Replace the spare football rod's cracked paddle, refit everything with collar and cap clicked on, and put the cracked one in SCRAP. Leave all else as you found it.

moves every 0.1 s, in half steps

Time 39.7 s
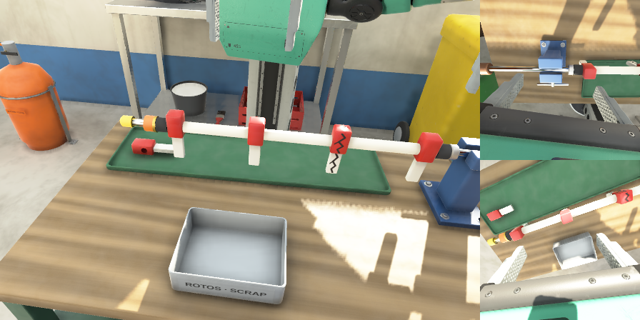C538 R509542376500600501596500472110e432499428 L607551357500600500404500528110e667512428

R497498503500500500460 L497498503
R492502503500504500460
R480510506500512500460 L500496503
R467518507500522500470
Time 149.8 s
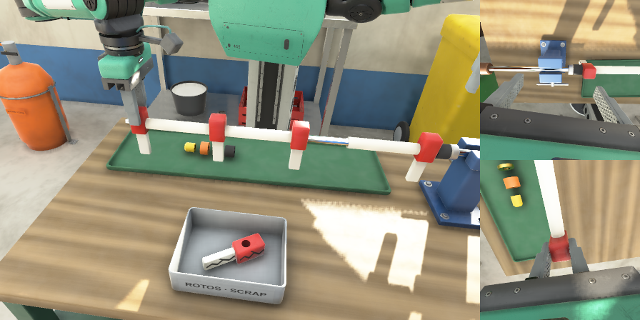C538 R458581382501600499488499401027e390540447 L607551357500600500404500528110e667512428

hold
hold
R497498503
R497498503500500500512
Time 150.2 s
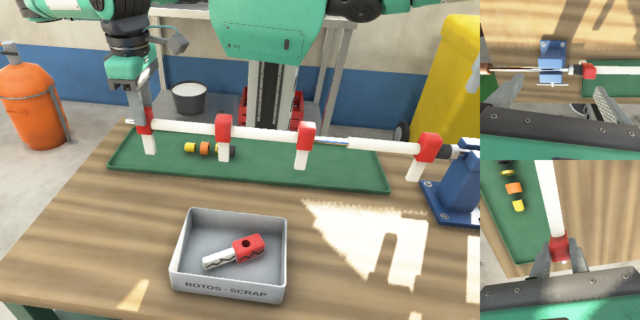C538 R459581382502600499488499401027e391540446 L607551357500600500404500528110e667512428

hold
hold
hold
hold
hold
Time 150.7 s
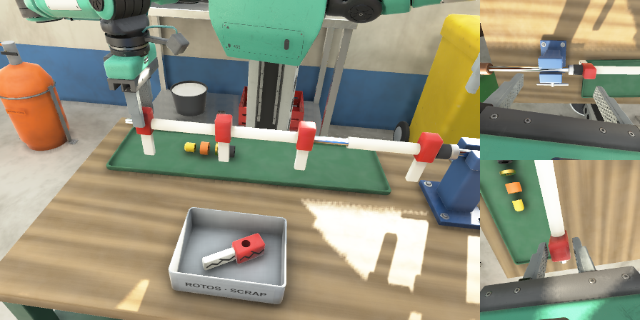C538 R459581382502600499488500401039e391540446 L607551357500600500404500528110e667512428

R500478503
R504458504
R516456510
R531470517
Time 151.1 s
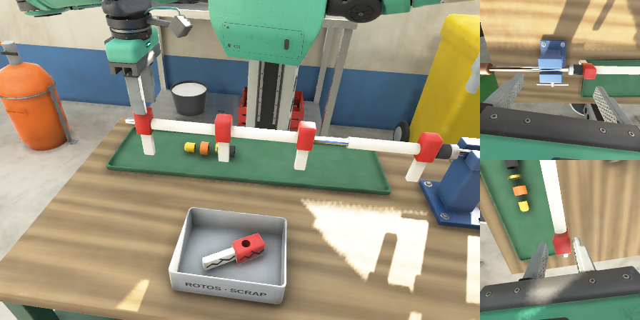C538 R462574383502600499488499401039e392537445 L607551357500600500404500528110e667512428

R549494524
R565516531
R576532537
R580536538501500501500
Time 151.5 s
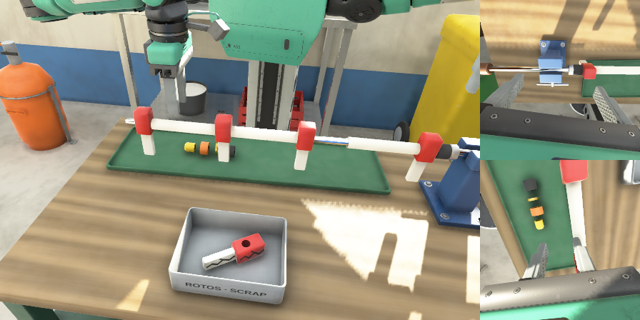C538 R477578390501600499488500401039e397538440 L607551357500600500404500528110e667512428

R580538538
R580540538
R573548537
R566558533500500500500
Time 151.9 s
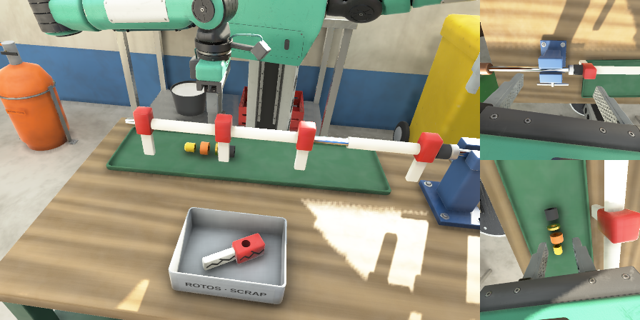C538 R494588397500600500488500401039e407542433 L607551357500600500404500528110e667512428

R545568523
R525574514
R511564509
R501544504
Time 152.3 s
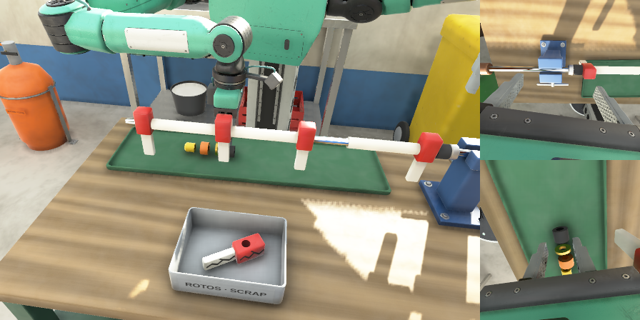C538 R500603399500600500488500401039e412551430 L607551357500600500404500528110e667512428

R499524501
hold
hold
hold
R499514501
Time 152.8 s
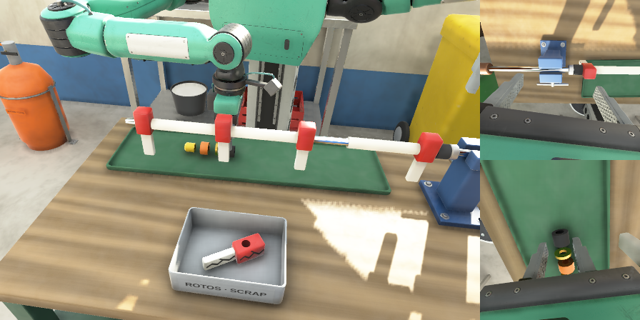C538 R500605399500600500488500401039e412553430 L607551357500600500404500528110e667512428

R497530500
R497534500
R497530500
R499518501
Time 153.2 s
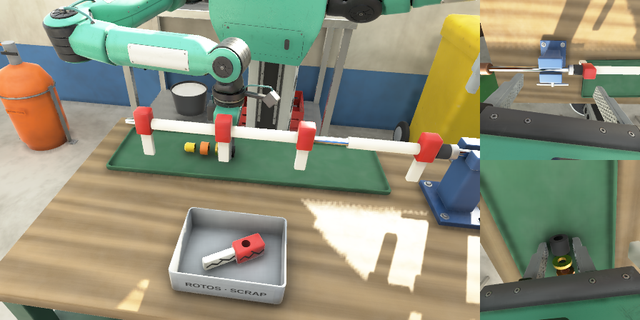C538 R500612399500600500488500401039e412556431 L607551357500600500404500528110e667512428

hold
hold
hold
R500498503499500501461
hold
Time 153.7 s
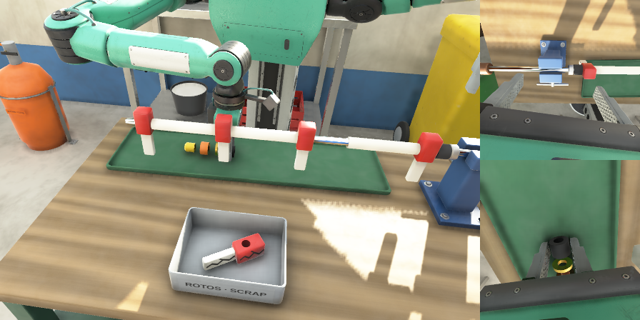C538 R500613399500600500488500401026e412557431 L607551357500600500404500528110e667512428

R499498501
hold
hold
hold
R500476503
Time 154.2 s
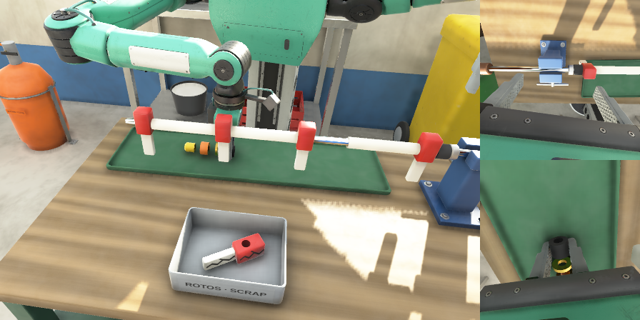C538 R500613399500600500488500401026e412557431 L607551357500600500404500528110e667512428

R497450503
R486430503501500499500
R469422500
R443434497
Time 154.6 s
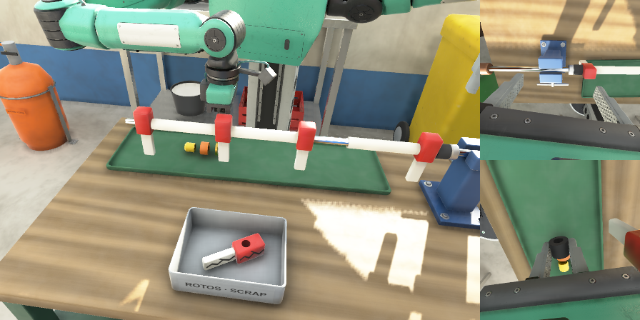C538 R495597398500600500488500401026e409549432 L607551357500600500404500528110e667512428

R421452497
R404468497
R398476497e432482556
R398480497e435480559
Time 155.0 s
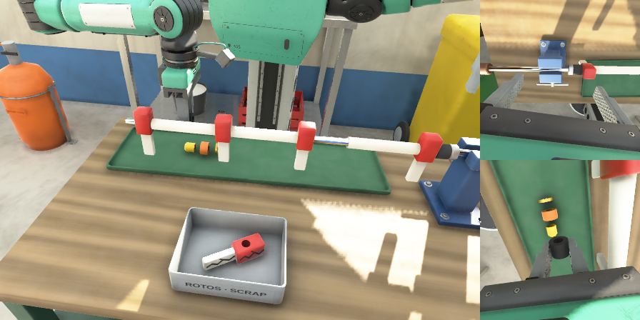C538 R474591398501600500488500401026e395545443 L607551357500600500404500528110e667512428

R400482495
R400482495
R400482493
R405482484
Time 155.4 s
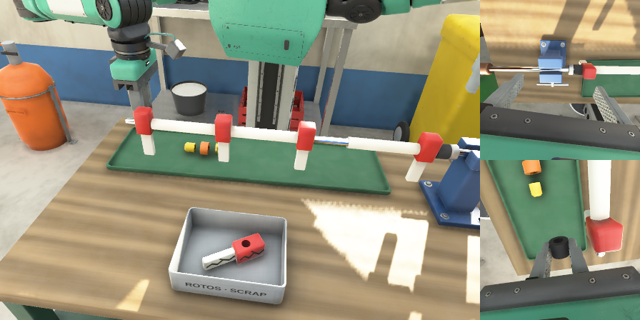C538 R452587396500600500488500401026e383542456 L607551357500600500404500528110e667513428

R415484471
R446488457
R473492448
R504496459
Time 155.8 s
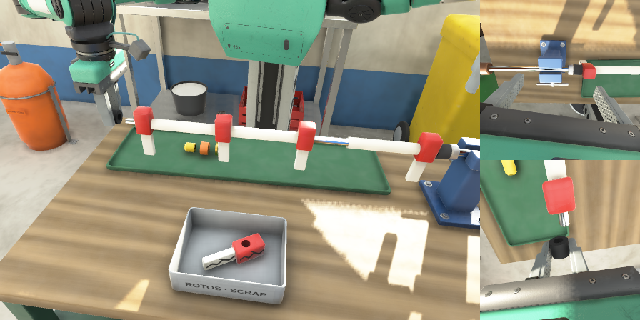C538 R442585386501600501488501401026e382541458 L607551357500600500404500528110e667513428

R520498477
R516498493
hold
hold
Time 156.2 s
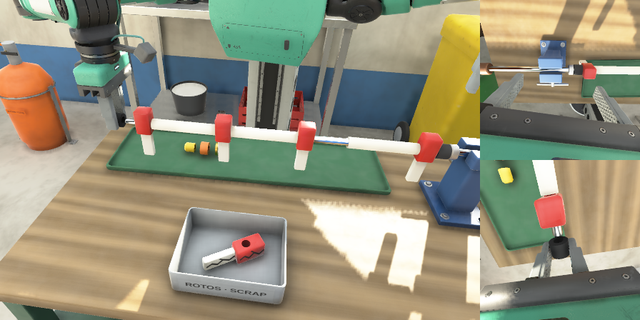C538 R445585384500600500488500401026e384541455 L607551357500600500404500528110e667513428

hold
R508500500
R518498499
R525498497
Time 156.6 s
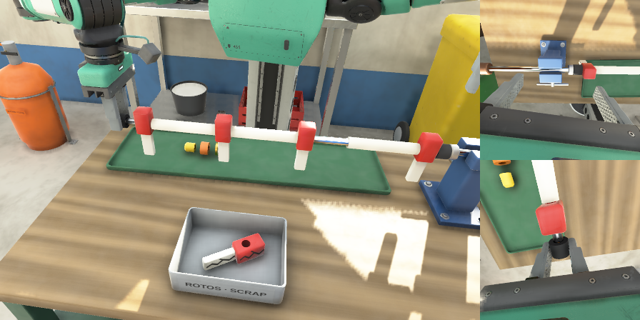C538 R447585383500600500488500401026e385541453 L607551357500600500404500528110e667513428

R531498497
R535498499
R538498499
R524498499
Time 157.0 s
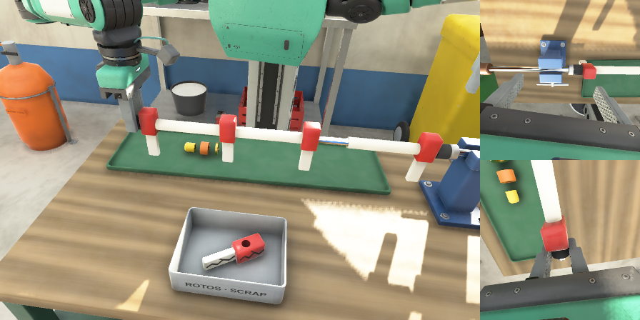C538 R455585382500600500488500401026e389541449 L607551357500600500404500528110e667513428

R507498501499500499500
hold
hold
R499500501500500500517
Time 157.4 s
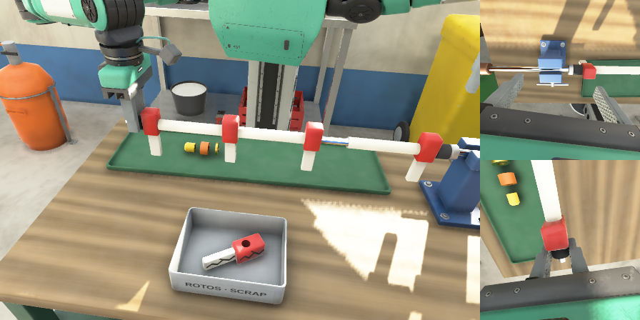C538 R455585382501600500488500401026e389541448 L607551357500600500404500528110e667513428

hold
hold
R499498504
hold
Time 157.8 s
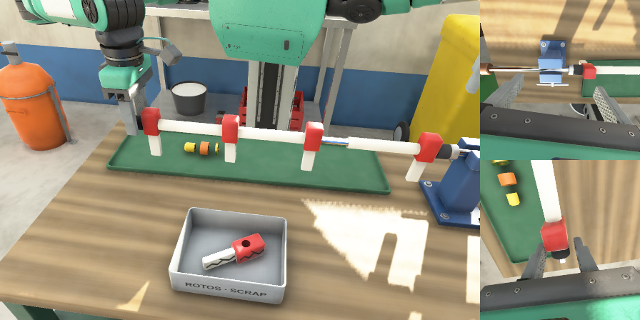C538 R455585382501600500488500401043e389541448 L607551357500600500404500528110e667513428

hold
R499498501
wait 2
R499476504
R499450504
R501424504
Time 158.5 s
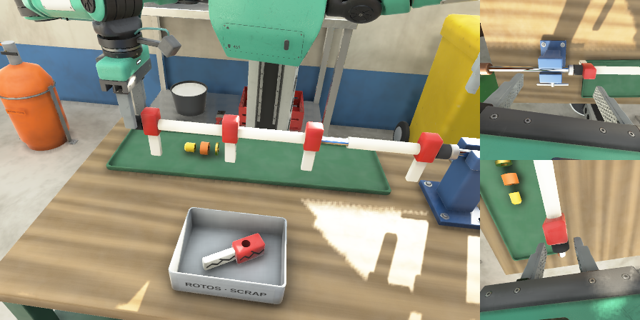C538 R455580382500600500488500401043e389539448 L607551357500600500404500528110e667513428

R504412504
R514420509e511446492
R525442514e511440494
R540478523e516460490
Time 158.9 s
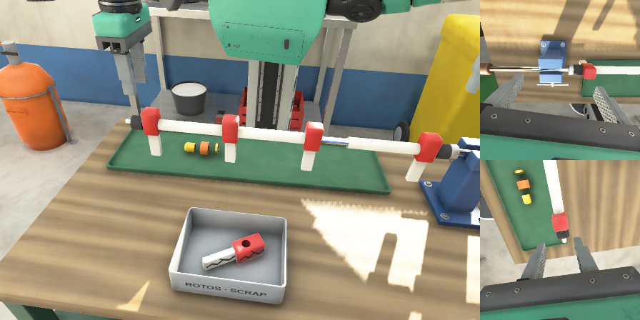C538 R459564384500600500488500401043e391527447 L607551357500600500404500528110e667512428

R551516528e516498484
R555546530e518520479
R558566530
R558576533
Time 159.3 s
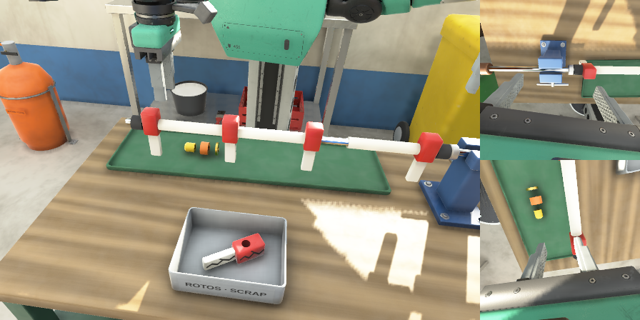C538 R471573390500600500488500401043e395529443 L607551357500600500404500528110e667512428

R559578531500500500500
R559576531
R558576533
R556572531
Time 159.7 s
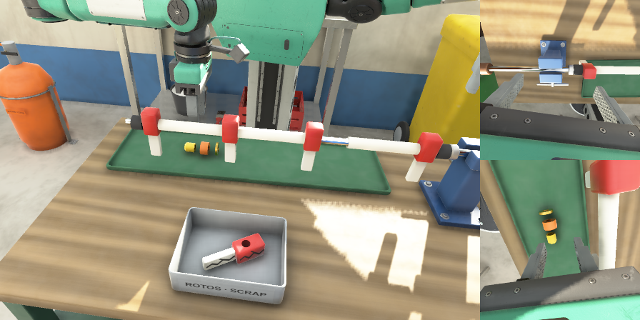C538 R484590396500600500488500401043e401538437 L607551357500600500404500528110e667512428

R551568528
R535556518
R518542510
R507524507
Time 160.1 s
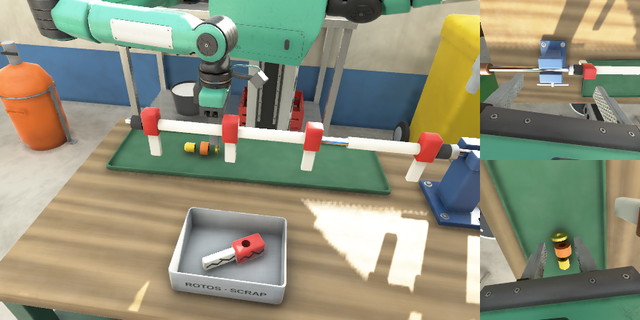C538 R493603400500600500488500401043e406545433 L607551357500600500404500528110e667512428

hold
hold
hold
R497516500
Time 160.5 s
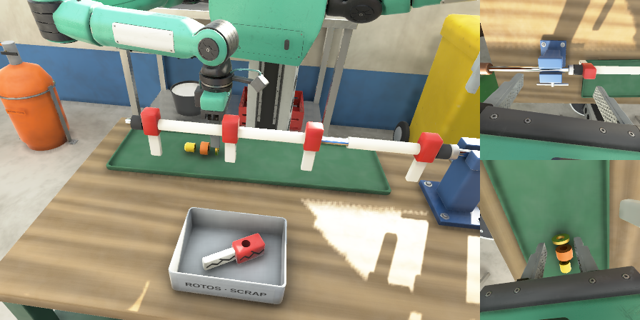C538 R493604400500600500488500401043e406546433 L607551357500600500404500528110e667512428

R497534500
R497540503
R497534503
R499520501
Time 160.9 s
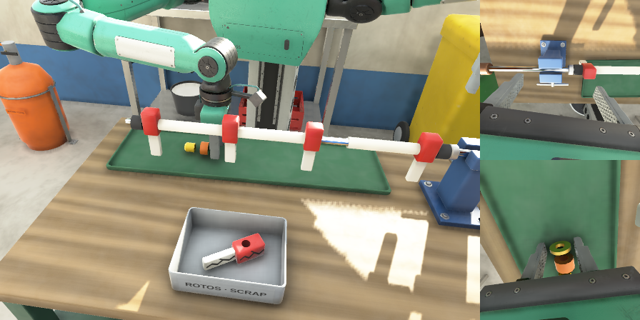C538 R493613400500600500488500401043e406550434 L607551357500600500404500528110e667512428

R499504501
hold
hold
R499498501500500500460
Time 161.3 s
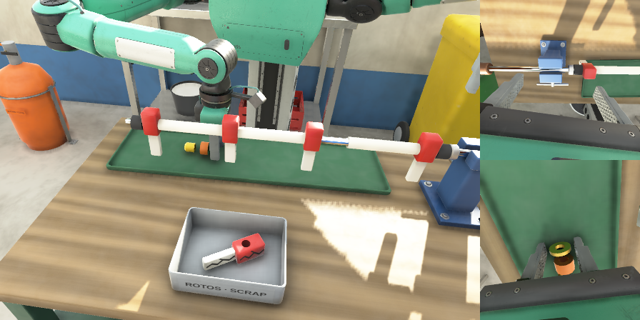C538 R493613400500600500488500401042e406551434 L607551357500600500404500528110e667512428

R499498501500500500460
R500498503500500500467
hold
hold
hold
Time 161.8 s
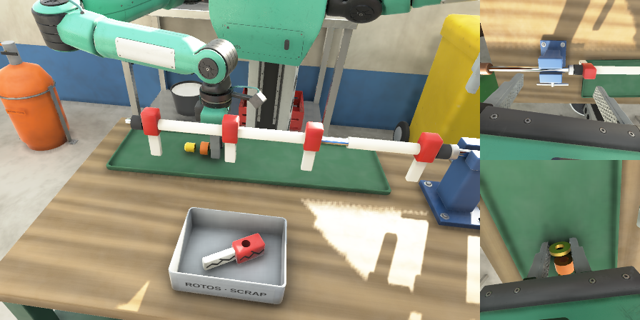C538 R493613400500600500488500401030e406551434 L607551357500600500404500528110e667512428

R499478501
R497454503
R487432504
R470424504
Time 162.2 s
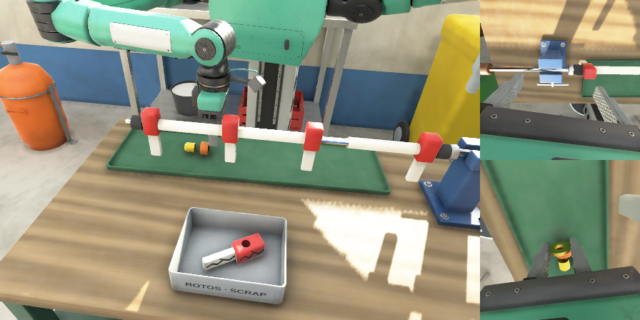C538 R491602400500600500488500401030e405546434 L607551357500600500404500528110e667512428

R445436507e459462530
R421456508e442470546
R407474508
R400484510
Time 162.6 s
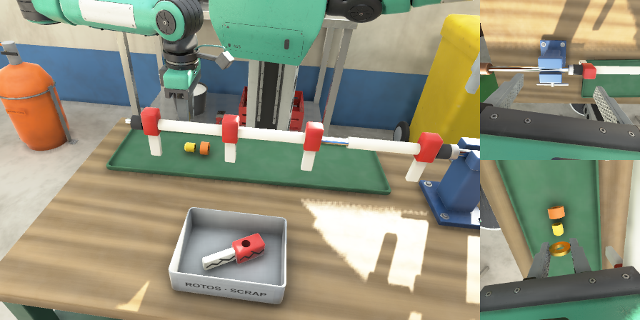C538 R473593402500600500488500401030e393540444 L607551357500600500404500528110e667512428

R400488510
R401488508
R404486500
R412486488
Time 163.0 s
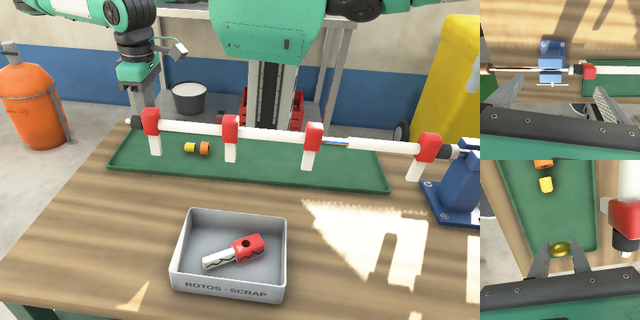C538 R452591402500600500488500401030e381539460 L607551358500600500404500528110e667512428

R432482466
R459478442
R482476428e521484468
R499480431
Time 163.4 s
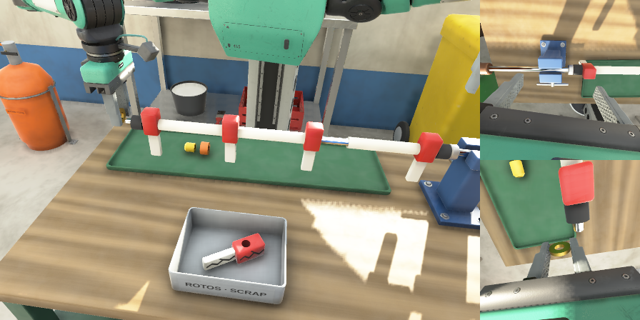C538 R444587389500600501488501401030e381537460 L607551357500600500404500528110e667512428

R514486452
R520492475497500500500
R514494492
hold
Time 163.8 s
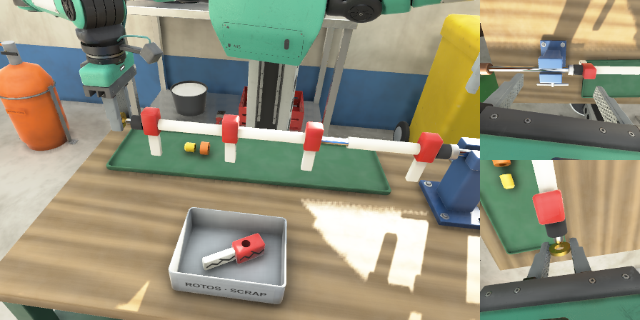C538 R447585384500600500488500401030e385536454 L607551357500600500404500528110e667512428

hold
hold
R510500501
R521500499
R528500497
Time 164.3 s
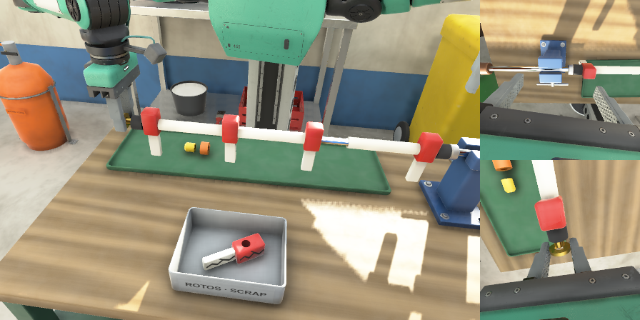C538 R450585383500600500488500401030e386536452 L607551357500600500404500528110e667512428

R528500500
R518498501
hold
hold
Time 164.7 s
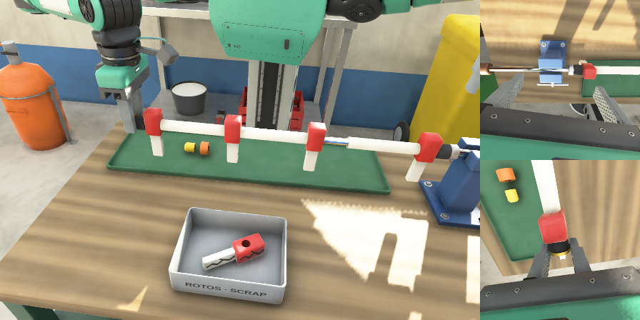C538 R454585383500600500488500401030e388536450 L607551357500600500404500528110e667512428

hold
R499498501500500500511
hold
hold
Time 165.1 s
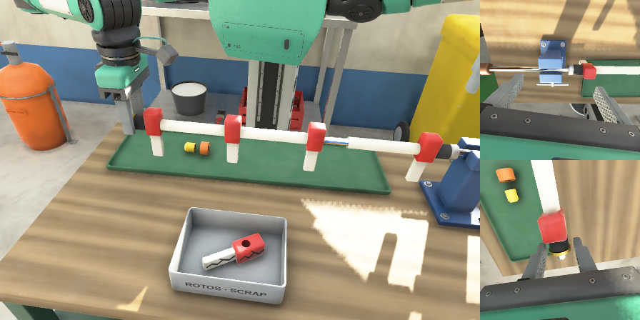C538 R454585383500600500488500401041e388536450 L607551357500600500404500528110e667512428

hold
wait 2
R500476503
R501452504
R510434510
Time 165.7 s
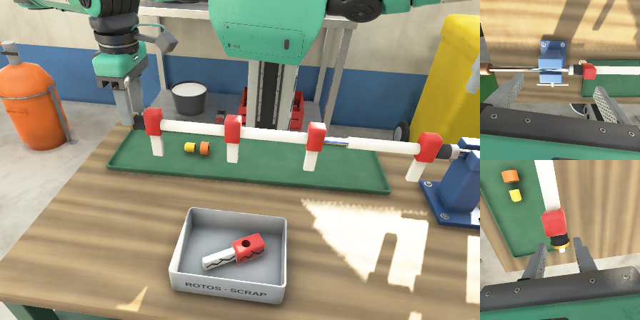C538 R454579383500600500488500401041e388534449 L607551357500600500404500528110e667512428

R524428518
R547446533
R566468544
R578494550e524490476
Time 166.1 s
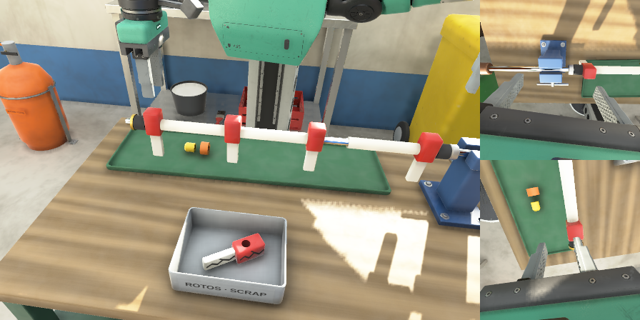C538 R466569390500600499488499401041e391528447 L607551357500600500404500528110e667512428

R582516551e528496472
R576538551
R565558543
R545578531
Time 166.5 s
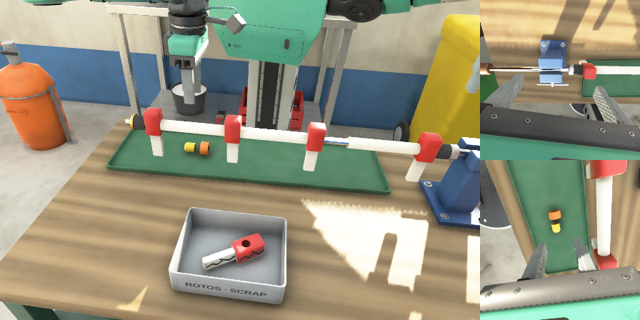C538 R482579399500600500488500401041e397530440 L607551357500600500404500528110e667512428

R528592520
R513594510
R503590506
R499574504
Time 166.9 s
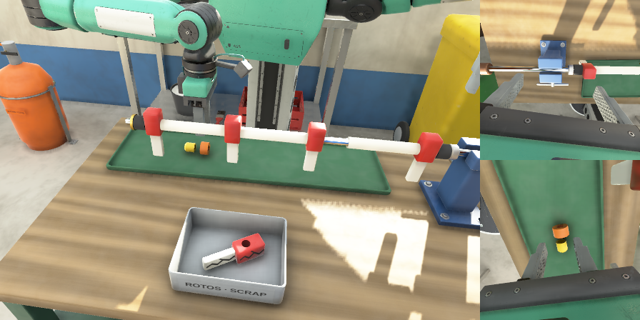C538 R485599401500600500488500401041e399541438 L607551357500600500404500528110e667512428

R499550501
R499526501
hold
hold
hold
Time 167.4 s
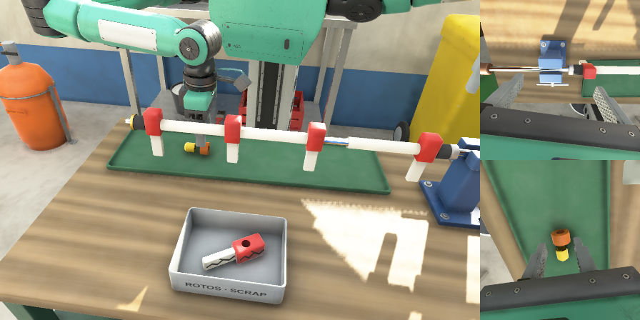C538 R485604401500600500488500401041e399545439 L607551357500600500404500528110e667512428

hold
R499514501
R500532500
R500538500
